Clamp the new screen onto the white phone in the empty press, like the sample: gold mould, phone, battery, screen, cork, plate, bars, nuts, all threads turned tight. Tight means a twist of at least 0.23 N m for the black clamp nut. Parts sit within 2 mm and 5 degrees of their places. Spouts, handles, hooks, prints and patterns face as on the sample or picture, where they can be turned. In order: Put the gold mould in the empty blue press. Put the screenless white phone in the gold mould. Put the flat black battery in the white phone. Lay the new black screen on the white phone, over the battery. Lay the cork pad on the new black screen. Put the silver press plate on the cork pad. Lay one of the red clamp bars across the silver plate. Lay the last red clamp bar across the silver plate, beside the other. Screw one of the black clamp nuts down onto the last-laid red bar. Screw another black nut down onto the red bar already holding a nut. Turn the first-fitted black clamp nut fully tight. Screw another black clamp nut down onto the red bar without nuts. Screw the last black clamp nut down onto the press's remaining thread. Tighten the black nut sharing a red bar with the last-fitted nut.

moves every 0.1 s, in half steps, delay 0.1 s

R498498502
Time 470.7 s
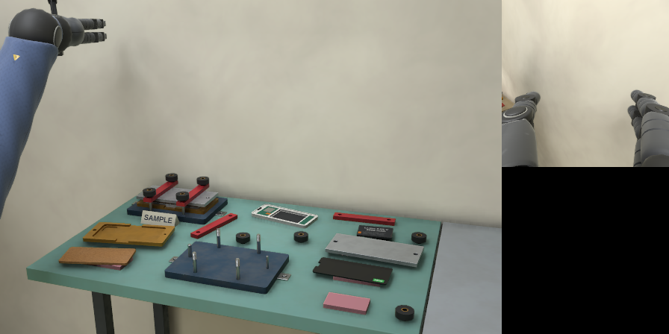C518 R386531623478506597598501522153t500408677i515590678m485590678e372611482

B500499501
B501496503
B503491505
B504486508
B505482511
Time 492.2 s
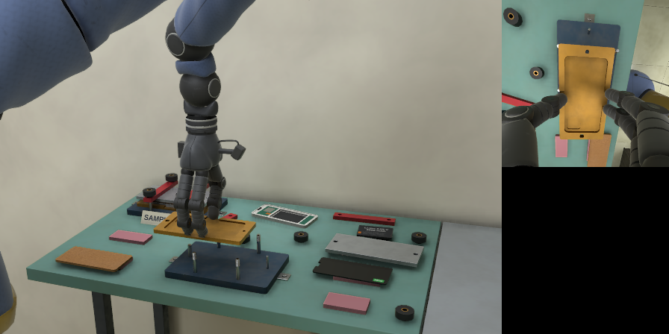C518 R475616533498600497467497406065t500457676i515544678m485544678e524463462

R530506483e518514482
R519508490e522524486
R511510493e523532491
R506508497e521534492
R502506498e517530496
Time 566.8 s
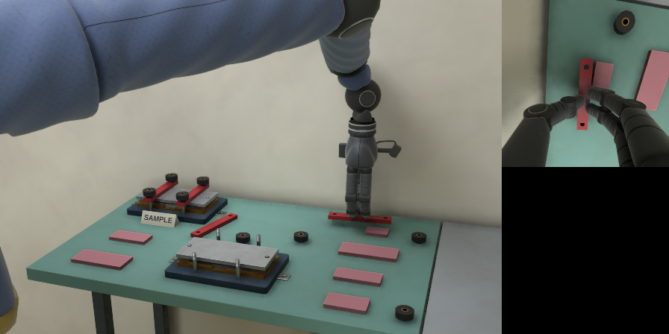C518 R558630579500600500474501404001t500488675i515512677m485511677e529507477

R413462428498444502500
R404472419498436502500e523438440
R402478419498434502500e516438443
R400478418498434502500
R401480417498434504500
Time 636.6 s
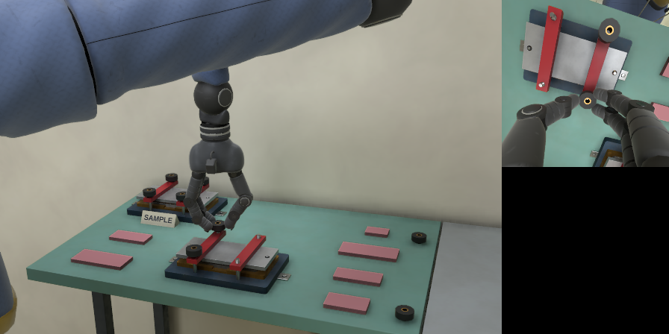C518 R479622546501600500403501523021t500479676i515523677m485522677e538502462

R494500499500598500500
R494500497500598498500
R494502499500598500500
R492502499502598500500e507526495
R492502499502594500500e498496502
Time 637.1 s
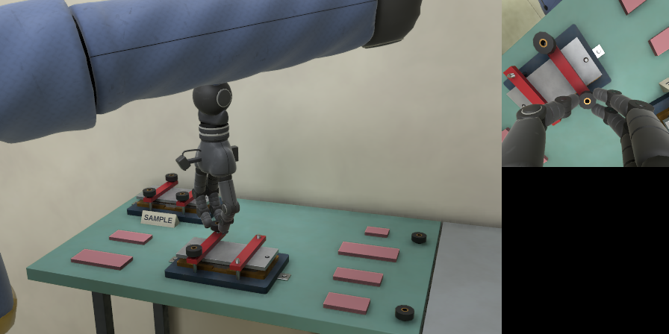C518 R479622546500600500457500590021t500478676i515522677m485522677e539509461

R492502499500592500500e498484502
R492500501500594500500e498502504
R492502501500594500500e504520498
R494502501500570500500
R494500501500532500500
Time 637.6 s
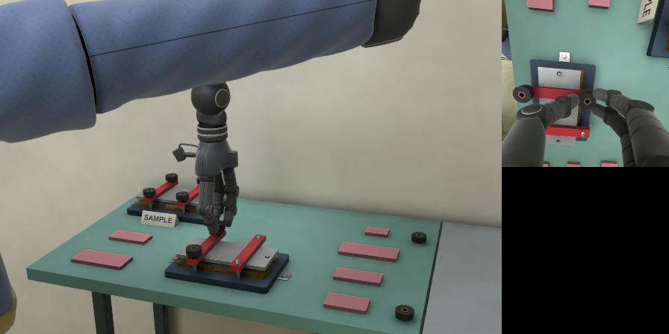C518 R478622546501600500538500593021t500478676i515522677m485522677e539509462

hold
hold
R498498500500500500500
hold
hold
hold
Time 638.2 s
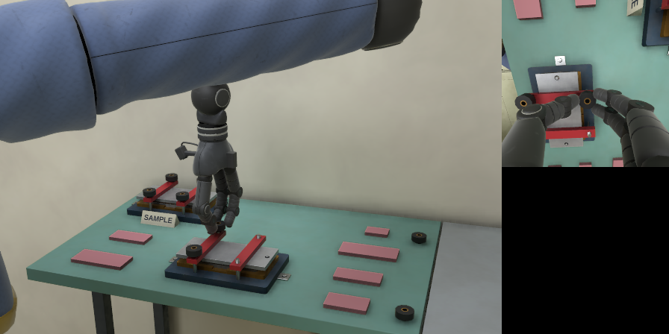C518 R478622546500600500545500589022t500478676i515522677m485522677e539510462

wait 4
R496500500500498500500t500511497i500493499m500493498e498494502
R496502500500492500500t500504498i500497499m500497499e496484504
R496502500500474500500t500499500i500501500m500501500e498482500
R498502500500454500500t500498500i500502500m500502500
R498500500500430500500t500497500i500503500m500503500
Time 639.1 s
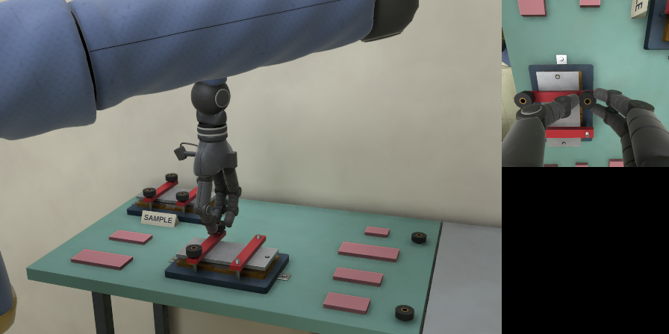C518 R478622546501600500537500593023t500478676i515523677m485523677e539507462

R500500500500410500500e496482502
R500498500500402500500t500497500i500501500m500501500
R500496502500402500500
R502496502500404500500t500498500m500501500e494474501
R502498502498404500500
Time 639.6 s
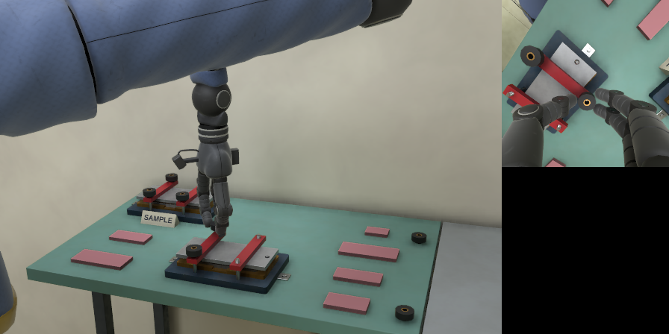C518 R478623546500600501461500592030t500474676i515526678m485525677e538502462

R500498502498402498500
R498498504500400500500e489474507
R498496504500402500500
R498496502500402500500
R498498502500398500500e487472507
